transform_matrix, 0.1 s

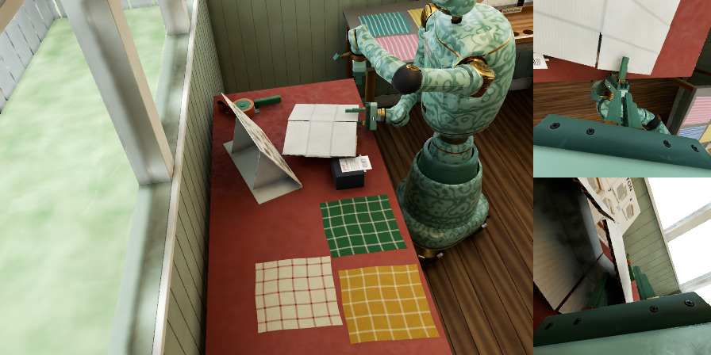R 483 15 91, 98 -18 -1, -5 -32 95, 39. L 448 47 291, -3 -18 -98, -17 -97 18, 6. Base. Camera 744 1640 1353, 6 -72 -70, -99 3 -11
right matrix: 0.176 -0.048 0.983 0.483 0.931 -0.316 -0.183 0.015 0.319 0.948 -0.011 0.091; gripper: 0.039
left matrix: 0.985 -0.167 -0.033 0.448 -0.170 -0.969 -0.182 0.047 -0.002 0.184 -0.983 0.291; gripper: 0.006
base: 0.000 0.000 0.000

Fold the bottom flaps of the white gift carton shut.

right matrix: 0.176 -0.049 0.983 0.483 0.931 -0.316 -0.183 0.015 0.320 0.948 -0.010 0.092; gripper: 0.001
left matrix: 0.985 -0.167 -0.033 0.447 -0.170 -0.969 -0.181 0.047 -0.002 0.184 -0.983 0.291; gripper: 0.008
